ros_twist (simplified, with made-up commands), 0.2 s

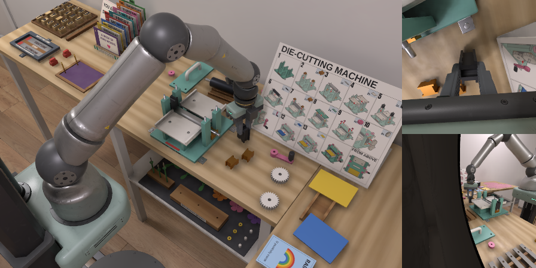R 553 -171 58, 0 0 -100, 95 -30 0, 24. Camera -168 -634 981, 50 45 -74, 63 -78 -5

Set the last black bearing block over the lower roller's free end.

twist: {linear: {x: -0.010, y: 0.011, z: 0.189}, angular: {x: 0.00, y: 0.00, z: -0.60}}
gripper: {position: 0.014}
